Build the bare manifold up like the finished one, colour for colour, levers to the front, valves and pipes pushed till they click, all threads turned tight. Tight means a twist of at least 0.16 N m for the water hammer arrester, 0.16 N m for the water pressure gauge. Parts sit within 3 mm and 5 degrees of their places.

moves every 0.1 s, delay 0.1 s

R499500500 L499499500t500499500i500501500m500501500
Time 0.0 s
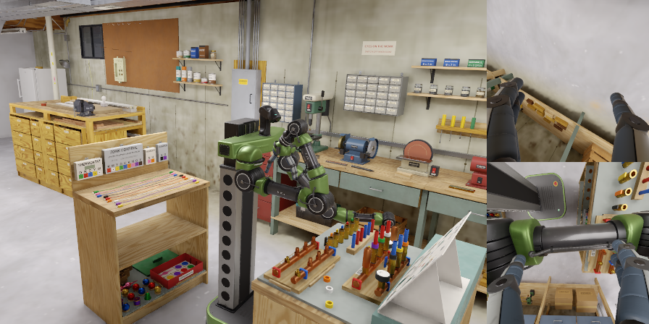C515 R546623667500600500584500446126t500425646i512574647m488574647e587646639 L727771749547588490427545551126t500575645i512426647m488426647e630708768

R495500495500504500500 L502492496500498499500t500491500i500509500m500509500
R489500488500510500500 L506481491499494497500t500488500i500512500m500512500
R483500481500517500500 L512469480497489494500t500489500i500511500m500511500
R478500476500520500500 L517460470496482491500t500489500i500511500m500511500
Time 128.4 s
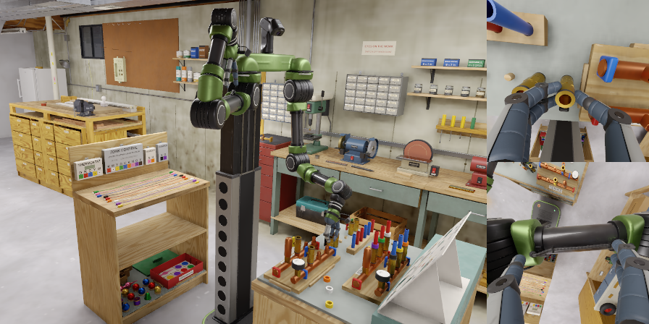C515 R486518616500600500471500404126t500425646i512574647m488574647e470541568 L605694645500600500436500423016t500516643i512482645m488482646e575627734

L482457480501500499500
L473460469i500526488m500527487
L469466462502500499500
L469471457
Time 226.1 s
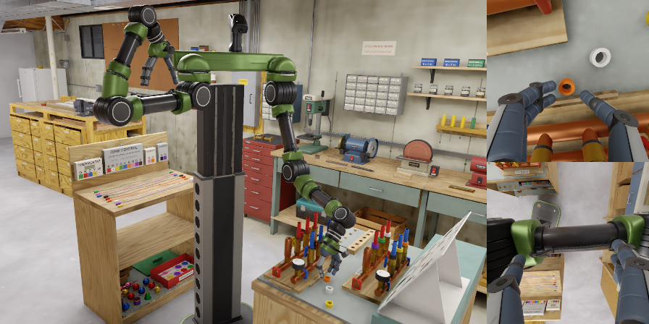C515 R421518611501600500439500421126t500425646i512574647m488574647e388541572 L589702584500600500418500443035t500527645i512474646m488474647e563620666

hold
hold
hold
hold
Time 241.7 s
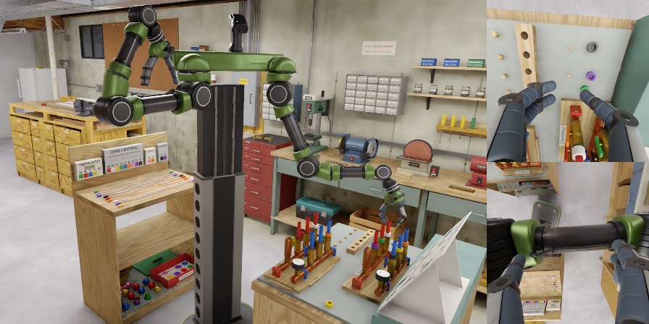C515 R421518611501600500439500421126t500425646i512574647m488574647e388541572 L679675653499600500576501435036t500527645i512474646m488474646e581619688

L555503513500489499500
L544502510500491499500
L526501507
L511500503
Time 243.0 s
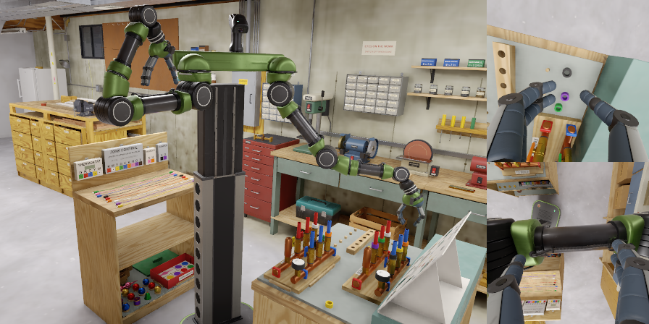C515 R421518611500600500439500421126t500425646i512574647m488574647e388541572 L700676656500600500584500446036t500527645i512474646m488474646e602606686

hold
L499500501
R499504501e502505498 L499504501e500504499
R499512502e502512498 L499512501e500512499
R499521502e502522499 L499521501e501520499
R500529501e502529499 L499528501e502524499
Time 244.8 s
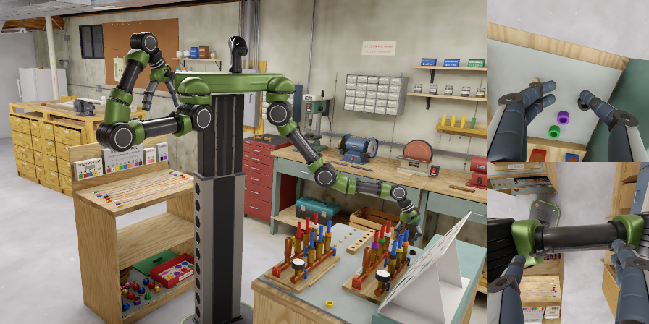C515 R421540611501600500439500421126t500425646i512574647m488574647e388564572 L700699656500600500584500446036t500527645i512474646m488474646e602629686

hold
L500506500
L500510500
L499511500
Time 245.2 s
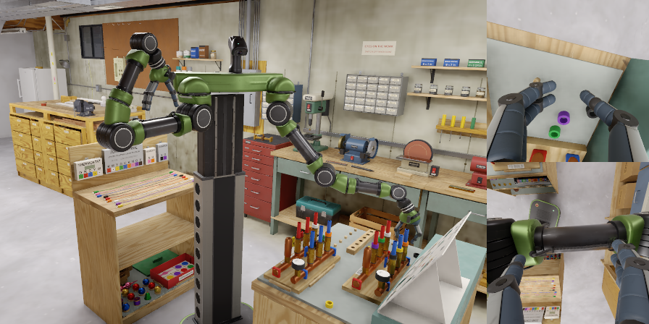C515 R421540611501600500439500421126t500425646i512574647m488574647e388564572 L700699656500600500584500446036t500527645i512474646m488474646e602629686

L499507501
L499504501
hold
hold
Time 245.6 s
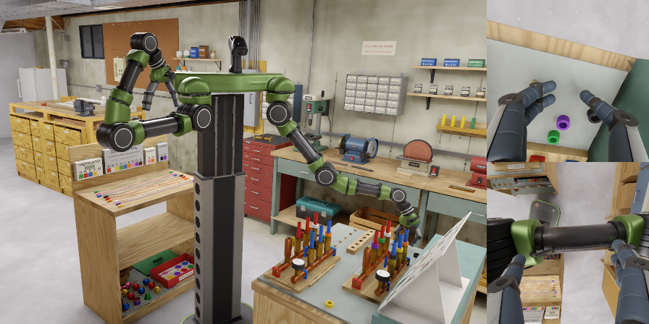C515 R421541611501600500439500421126t500425646i512574647m488574647e388564572 L700702656500600500584500446036t500527645i512474646m488474646e602628685

hold
L496497514500502500500
L492495528500504500500
L488492545500506500500
L486490555500507500500
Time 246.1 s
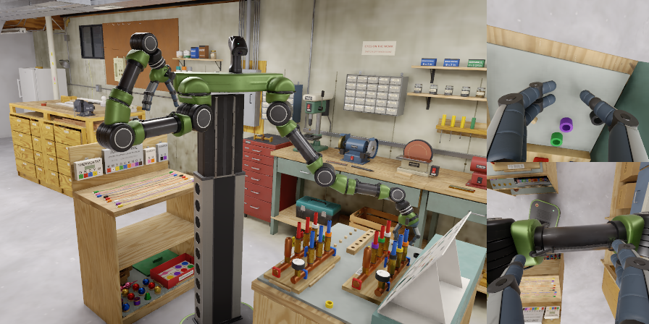C515 R421541611500600500439500421126t500425646i512574647m488574647e388564572 L699702660500600500583500445036t500527645i512474646m488474646e601630687

L484489561500507500500
L483489562500508501500
L483489562500508501500
L484488562500508500500
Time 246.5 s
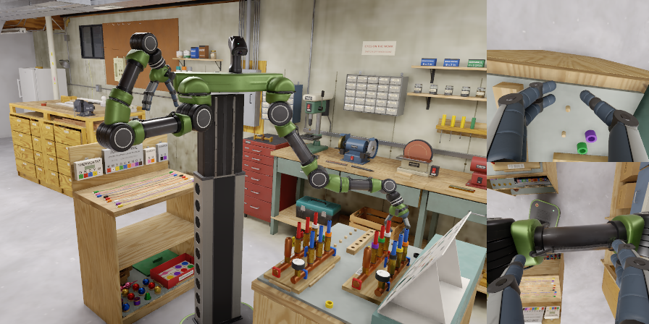C515 R421541612501600500439500421126t500425646i512574647m488574647e388564572 L694698680500600500578500438036t500527645i512474646m488474646e595635696

L484489562500508500500
L483489563500508500500
L483489563500508501500
L483488563500508501500
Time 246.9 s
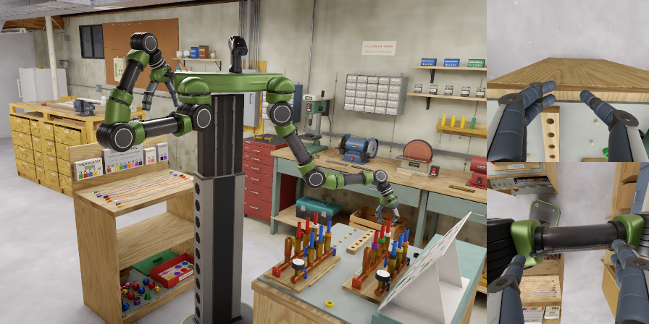C515 R421541611500600500439500421126t500425646i512574647m488574647e388564572 L690695701500600500572500430036t500527645i512474646m488474646e591637705

L484488562501508500500
L483489562501508500500
L483489562500508500500
L483489562500508501500
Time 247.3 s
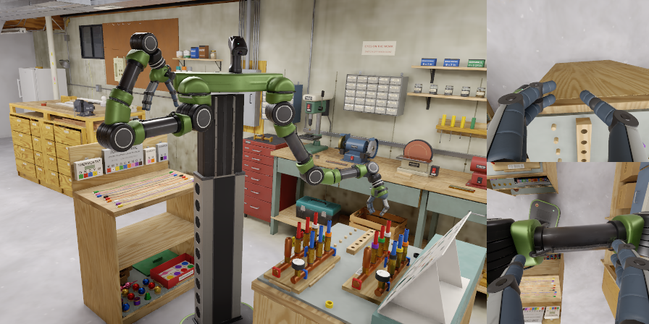C515 R421541612501600500439500421126t500425646i512574647m488574647e388564572 L685691723501600500565500424036t500527645i512474646m488474646e590637713

L484489562500508501500
L484489560500507501500
L486490552500506500500
L488492542500505500500
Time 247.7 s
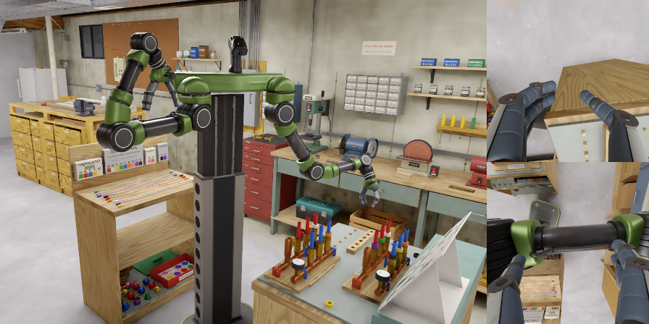C515 R421541611501600500439500421126t500425646i512574647m488574647e389564572 L680687745500600500557500418036t500527645i512474646m488474646e592633722

L493495525
hold
L499499503
hold
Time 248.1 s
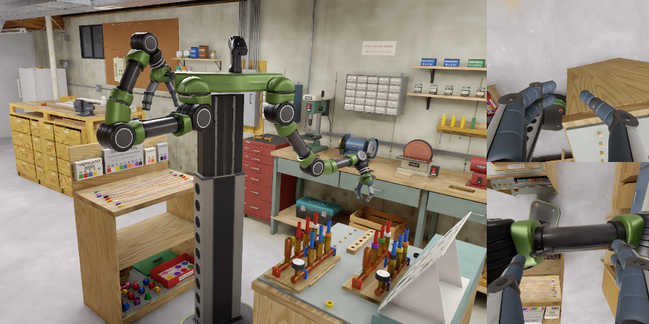C515 R421540612501600500439500421126t500425646i512574647m488574647e389564572 L678685756500600500553500415036t500527645i512474646m488474646e594631728

hold
hold
B498502495
B494506485
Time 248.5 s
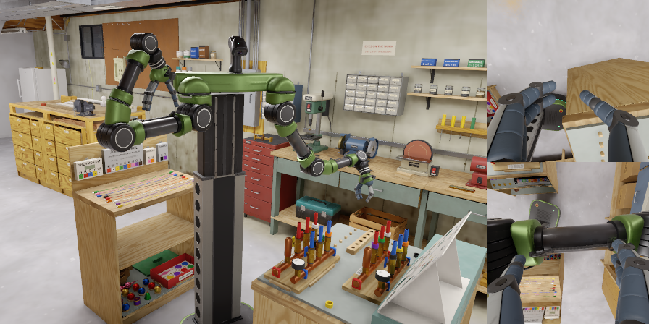C515 R421541611500600500439500421126t500425646i512574647m488574647e389564572 L678685756500600500553500415036t500527645i512474646m488474646e594630728

B490511473
B487515463
B483520453
B480524444
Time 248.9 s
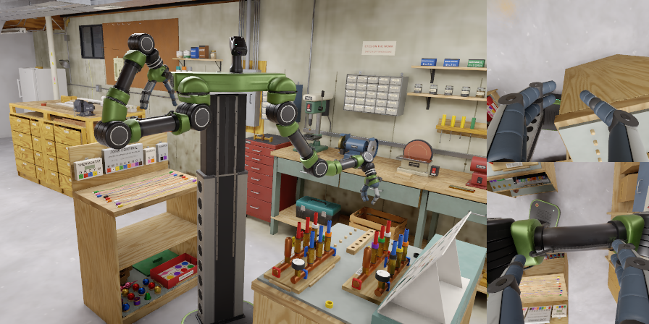C515 R416541623501600500432501426126t500425646i512574647m488574647e382564584 L684685745500600500546500411036t500527645i512474646m488474646e598630726

B477527436
B476529430
B474532424
B473534420
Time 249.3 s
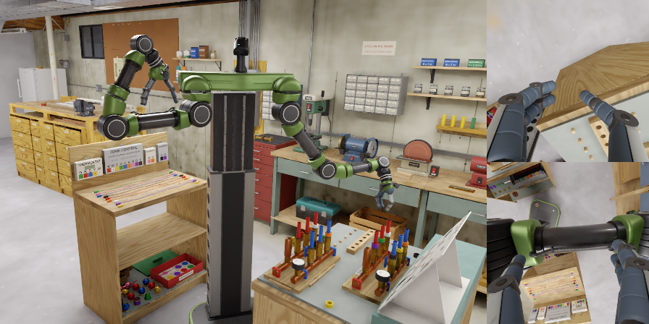C515 R411541651501600500420500440126t500425646i512574647m488574647e370564617 L697685721500600500528500404036t500527645i512474646m488474646e608630718

B472535418
B472535417
B472535417
B472534420
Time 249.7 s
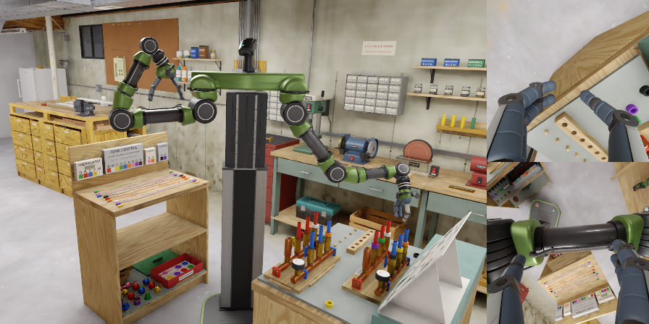C515 R412541687501600500408500461126t500425646i512574647m488574647e364564662 L707685687500600500505500400036t500527645i512474646m488474646e619630705

B474532424
B476529430
B478527436
B480523444
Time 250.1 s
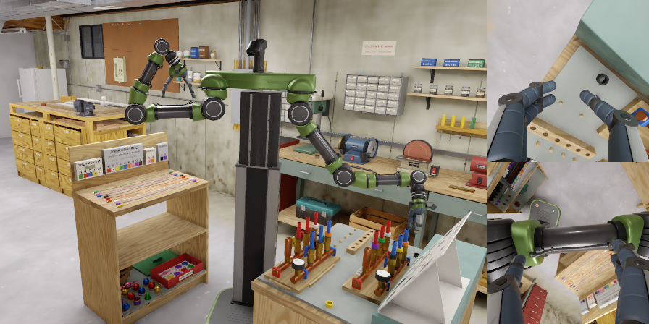C515 R420540719500600499402500482126t500425646i512574647m488574647e368564706 L708685655500600500483500401036t500527645i512474646m488474646e626630691

B483519452
B487515463
B490511474
B494506485
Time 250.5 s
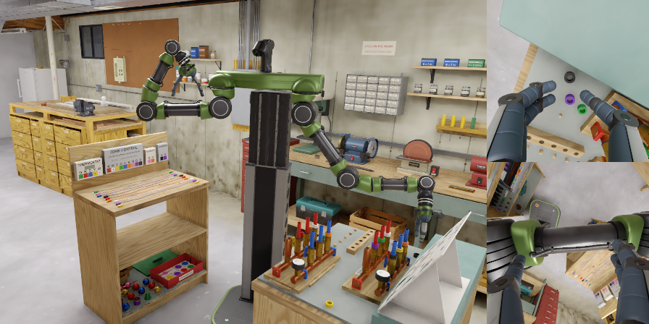C515 R429540736500600499400500495126t500425646i512574647m488574647e376564733 L705685636500600500471500404036t500527645i512474646m488474646e629630682

hold
hold
hold
hold
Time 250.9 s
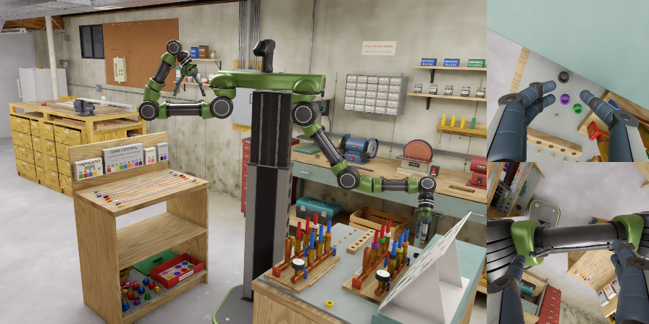C515 R429540738500600500400500496126t500425646i512574647m488574647e378564738 L705685634500600500469500405036t500527645i512474646m488474646e629630680

hold
hold
L501509504
L501518506
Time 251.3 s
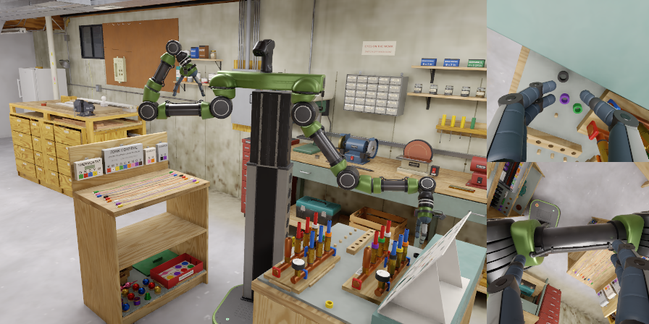C515 R429541738500600500400500496126t500425646i512574647m488574647e378564738 L704685634500600500469500405036t500527645i512474646m488474646e629630680

L501531508
L501537507
L500536506500499500500
L500529504
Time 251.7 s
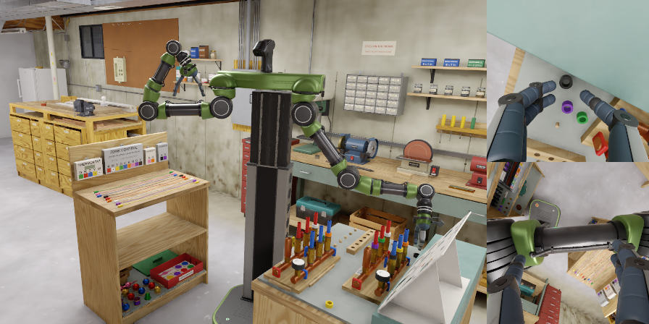C515 R429541738500600500400500496126t500425646i512574647m488574647e378564738 L705696636500600500469500405036t500527645i512474646m488474646e630630681

L500519502
L500511501
hold
hold
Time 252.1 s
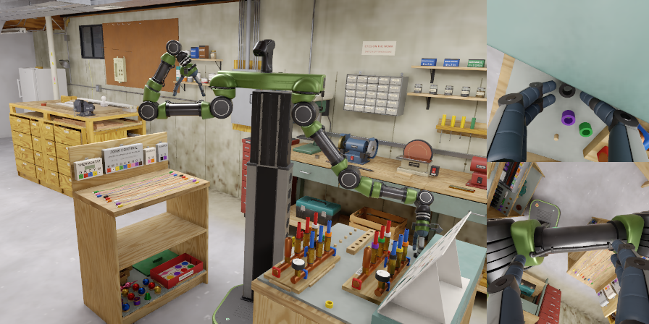C515 R429540738500600500400500496126t500425646i512574647m488574647e378564738 L705702636500600500470500405036t500527645i512474646m488474646e631630681

hold
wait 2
L500507501t500492500i500508500m500508500
L499513501499500500500t500498500i500501500m500501500
L499513501t500495499i500503499m500504499
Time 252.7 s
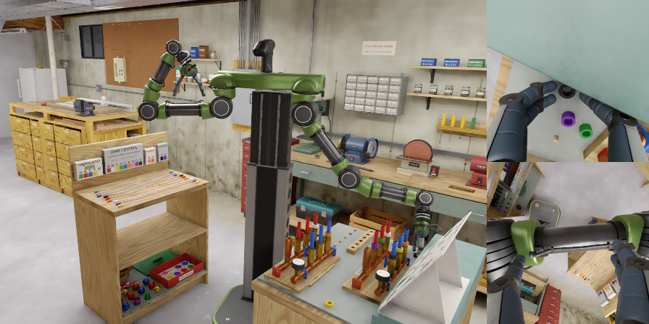C515 R429541738500600500400500496126t500425646i512574647m488574647e378564738 L705704636500600500470500405030t500524645i512477646m488477647e631629681

Lt500495500i500505500m500505500
Lt500496500i500504500m500505500
Lt500496501
Lt500501500i500504500m500499500
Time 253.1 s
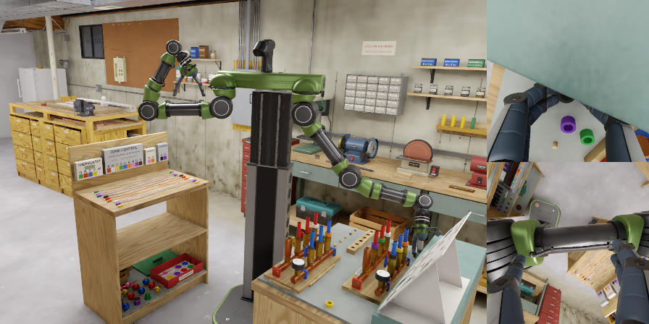C515 R429540738500600500400500496126t500425646i512574647m488574647e378564738 L705706636500600499470499405022t500520645i512481646m488481647e631629681

L500497501i500504500m500499500
L500485501i500505500
L500471501t500495499i500501499m500503499
L500461500t500491498i500502499m500506499
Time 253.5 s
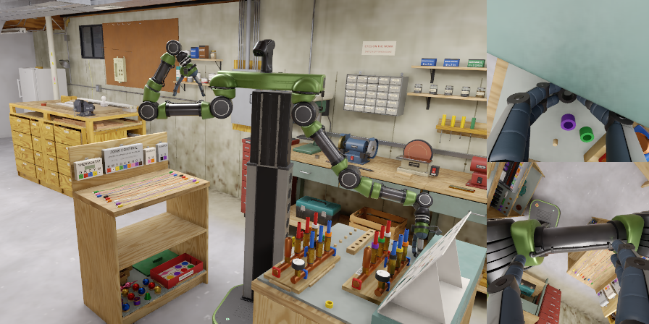C515 R429541738500600500400500496126t500425646i512574647m488574647e378564738 L705704636500600499470499405022t500521645i512484647m488480647e631629681

L500456501t500493498i500501499m500505499
L500449501i500503499
L500440501t500495498i500505498m500506498
L498435500500501500500t500494498i500506498m500507498
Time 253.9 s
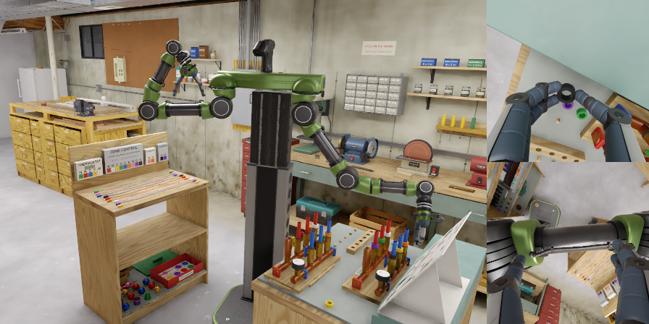C515 R429541738500600500400500496126t500425646i512574647m488574647e378564738 L705688636500600499470499405019t500518645i512482646m488481647e629631682

L495433498500502500500t500493498
L485437493500504500500t500491498i500507498m500508498
L474443487500505501500t500490497m500509497
L459457480500505501500
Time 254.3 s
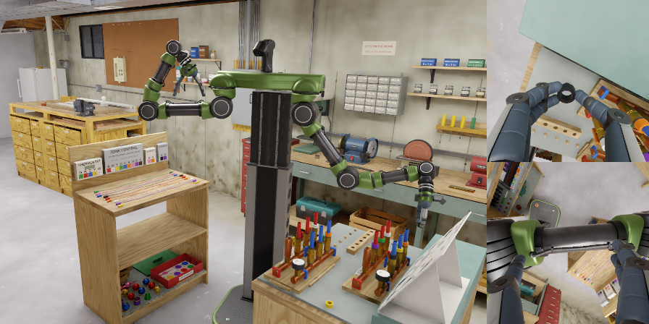C515 R429540738500600500400500496126t500425646i512574647m488574647e378564738 L702665635501600499467499406018t500518645i512483646m488481647e629631681

L449470475501505501500
L441482473500505501500
L439488472500505500500
L438491472500505501500
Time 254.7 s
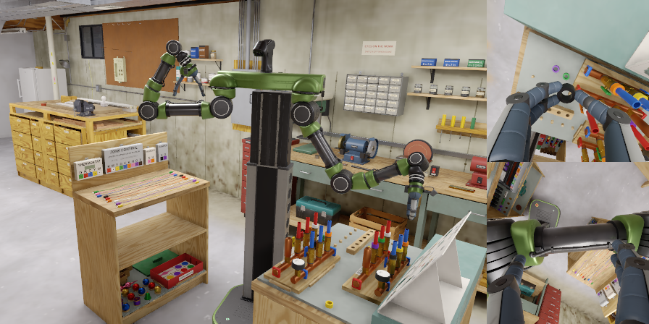C515 R429541738500600500400500496126t500425646i512574647m488574647e378564738 L684655627501600500461500408018t500518645i512483646m488481646e622635678

L438492472500505501500
L438492473500505501500
L438492474500505501500
L438492475500505501500
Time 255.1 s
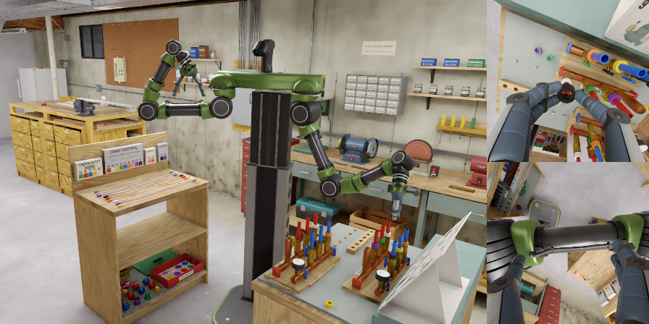C515 R429541738500600500400500496126t500425646i512574647m488574647e378564738 L661652617501600500456500410018t500518645i512483646m488481646e610640676

L437492475500505501500
L437492476499505501500
L437492476499505500500t500493497i500506498m500508497
L437491477499505500500t500491497i500507498
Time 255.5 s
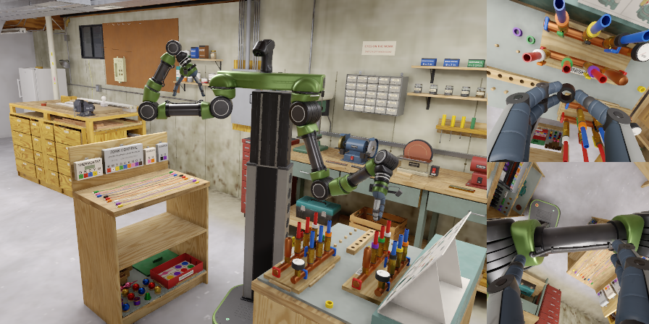C515 R429541738500600500400500496126t500425646i512574647m488574647e378564738 L639649609500600500451500413018t500518645i512483646m488481646e600643675

L437491477500505501500t500493497i500506498
L437492478500505501500t500494498i500504498m500506498
L436492479500505501500t500493498i500505498m500507498
L436492479500505501500t500494498i500504499m500506498
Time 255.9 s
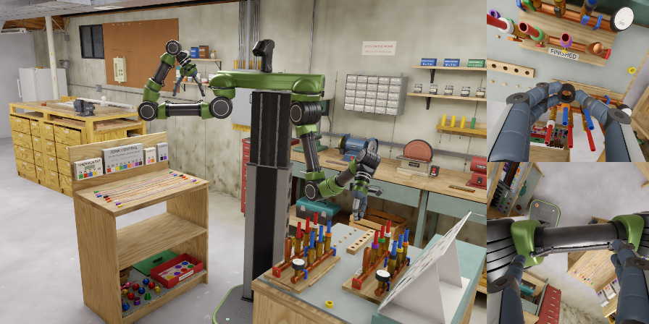C515 R429541738500600500400500496126t500425646i512574647m488574647e378564738 L616646602501600500445500416019t500518645i512483646m488481646e592645674

L436492480500505501500
L436492480500505501500
L436493481499504501500
L437500482499505501500
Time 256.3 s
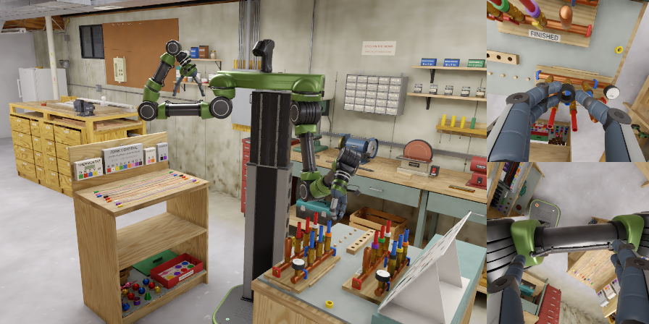C515 R429541738500600500400500496126t500425646i512574647m488574647e378564738 L593643595500600500440500420019t500518645i512483646m488481646e585645671

L441510484499505501500
L456522488500504500500
L474529493500503500500t500492497i500506498m500508497
L490525498t500491497
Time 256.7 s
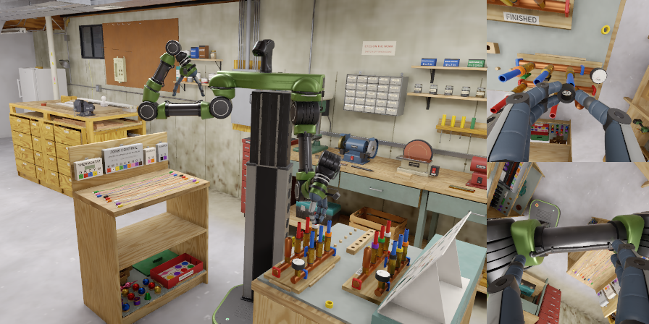C515 R429541738500600500400500496126t500425646i512574647m488574647e378564738 L574648590501600500436500423019t500518645i512483646m488481646e578645670

L498516500t500494498i500504498m500506498
hold
hold
hold
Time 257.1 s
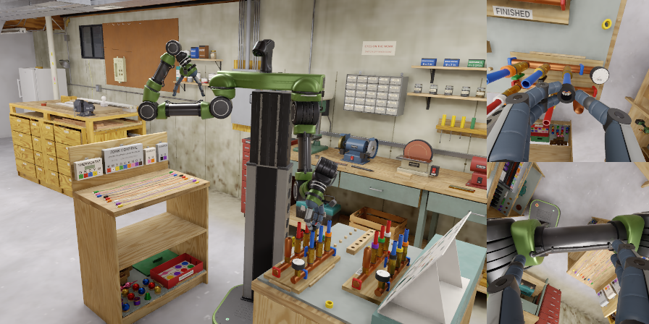C515 R429541738500600500400500496126t500425646i512574647m488574647e378564738 L572653590500600500436500424019t500518645i512483646m488481646e577647674

hold
L502502500501500501500
L503504500503500502500
L504508500503500502500
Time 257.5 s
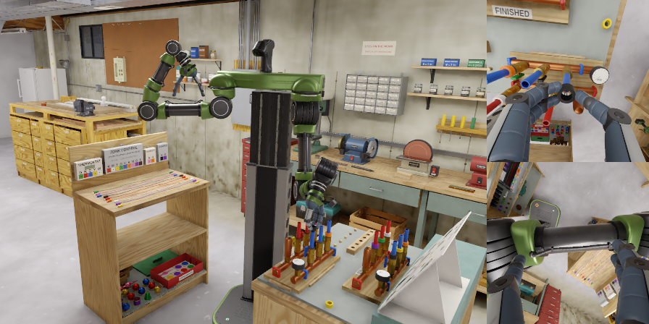C515 R429541738501600500400500496126t500425646i512574647m488574647e378564738 L572654590500600501435500424019t500518645i512483646m488481646e577647674

L503512500
L502521501
L501528501
L501534501
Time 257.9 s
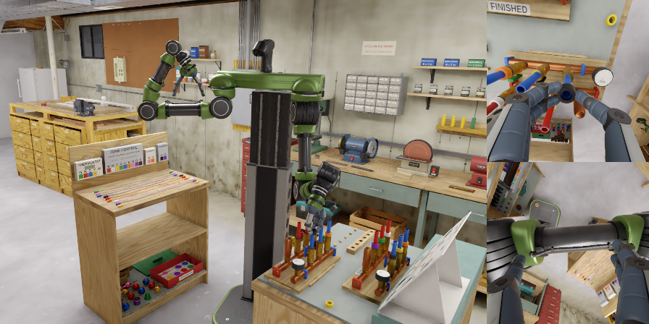C515 R429541738500600500400500496126t500425646i512574647m488574647e378564738 L572659590499600503436501424019t500518645i512483646m488481646e577647675

L501536501
L501531501
L501522501
L502511500
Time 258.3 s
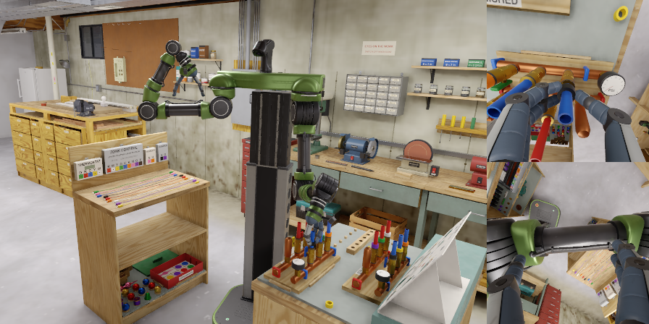C515 R429541738500600500400500496126t500425646i512574647m488574647e378564738 L572670590499600503436502424019t500518645i512483646m488481646e577648680

L502505500
hold
L501500501
hold
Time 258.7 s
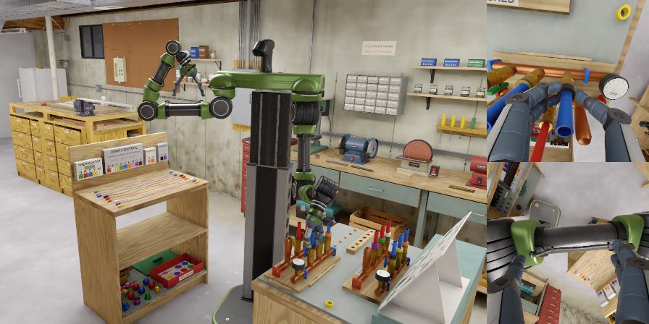C515 R429541738500600500400500496126t500425646i512574647m488574647e378564738 L572672590499600503435501424019t500518645i512483646m488481646e577648681

Lt500495499i500503500m500505499
L501499501t500498500i500501500m500502500
L501496501t500501500i500499500m500499500
L501484501t500502500i500498500m500498500
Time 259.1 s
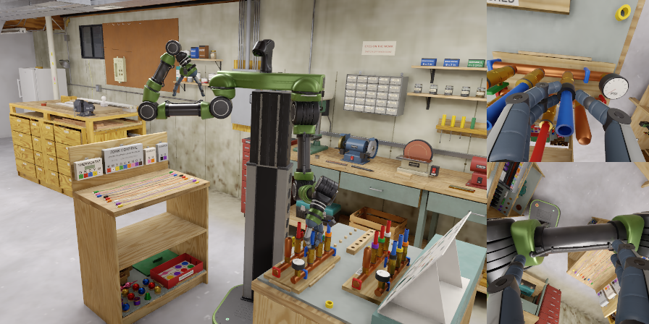C515 R429541738500600500400500496126t500425646i512574647m488574647e378564738 L572672590499600503435501424020t500519645i512482646m488481647e577648681

L501469500t500503500i500497500m500497500
L501455500t500504500i500495500m500496500
L502445500t500506500i500494500m500495500
L503439503500499500500
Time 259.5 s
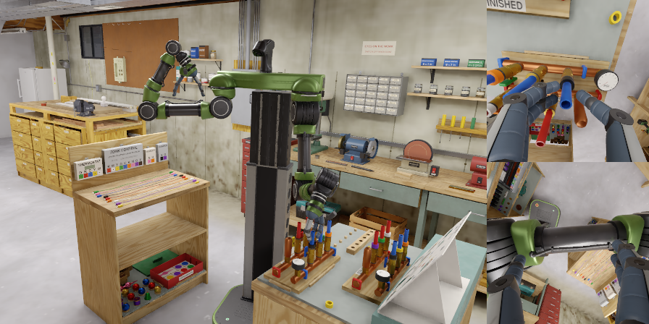C515 R429541738500600500400500496126t500425646i512574647m488574647e378564738 L572661590499600503436501424027t500522645i512479646m488477647e577648678

L507437509t500504500
L517449523500498500500i500498500
L527466537500497500500
L536491548501496500500
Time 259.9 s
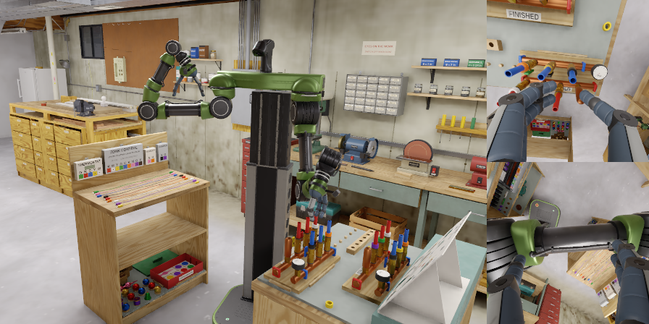C515 R429541738501600500400501496126t500425646i512574647m488574647e378564738 L576642594499600502437501423035t500527645i512475646m488474647e579645669

L539509552501497500500
L542522552501497500500
L543526550500497500500
L545527547500497500500
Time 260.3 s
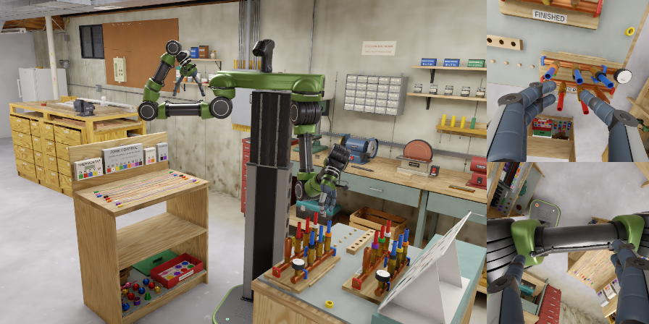C515 R429541739500600500400500496126t500425646i512574647m488574647e378564738 L590644611498600502440501420035t500527645i512474646m488474647e581648680

L547527544500497500500
L549527541500497499500
L552528538500496499500
L554529535500496499500
